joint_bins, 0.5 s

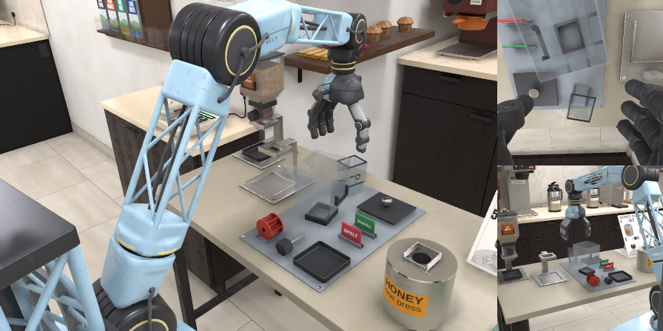R joints 13 25 16 80 -7 77 -73, 758 -27 206, 0 0 -100, 25 97 0, 116, tips 0 -74 176, 30 65 178, 0 65 178, -30 65 178. Torso joints 254. Base. Camera -205 -549 697, 66 59 -47, 64 -77 -6

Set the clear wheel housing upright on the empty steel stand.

121 154 121 110 125 120 151 158 128 136 128 128 126 128 128 126 128 128 126 128 128 128 128 128
